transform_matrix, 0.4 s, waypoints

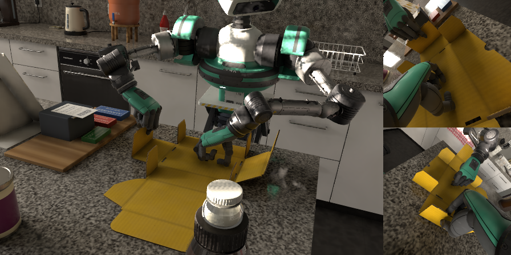R 523 -136 54, 0 0 -100, -2 100 0, 0, tips 15 33 123, 18 44 123, 6 43 67, -9 40 60, -21 39 54. L 523 66 -5, 2 0 -100, -2 100 0, 12, tips 17 -28 103, 18 -67 104, 6 -43 72, -10 -40 65, -22 -40 58. Base. Camera 1342 289 474, -86 -31 -40, -36 93 5
right matrix: -1.000 -0.017 0.000 0.523 -0.017 1.000 0.000 -0.136 0.000 0.000 -1.000 0.054; gripper: 0.000; thumb: 0.015 0.033 0.123; index: 0.018 0.044 0.123; middle: 0.006 0.043 0.067; ring: -0.009 0.040 0.060; little: -0.021 0.039 0.054
left matrix: -1.000 -0.022 0.022 0.523 -0.023 1.000 -0.003 0.066 -0.022 -0.004 -1.000 -0.005; gripper: 0.012; thumb: 0.017 -0.028 0.103; index: 0.018 -0.067 0.104; middle: 0.006 -0.043 0.072; ring: -0.010 -0.040 0.065; little: -0.022 -0.040 0.058
base: 0.000 0.000 0.000

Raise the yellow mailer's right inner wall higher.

right matrix: -1.000 -0.015 0.001 0.525 -0.015 0.992 0.123 -0.127 -0.003 0.123 -0.992 0.068; thumb: 0.018 0.058 0.112; index: 0.022 0.023 0.109; middle: 0.006 0.044 0.063; ring: -0.010 0.041 0.058; little: -0.021 0.040 0.052
left matrix: -1.000 -0.018 0.011 0.522 -0.018 1.000 0.011 0.070 -0.012 0.010 -1.000 -0.020; gripper: 0.017; thumb: 0.017 -0.024 0.106; index: 0.017 -0.070 0.107; middle: 0.006 -0.044 0.073; little: -0.021 -0.040 0.058
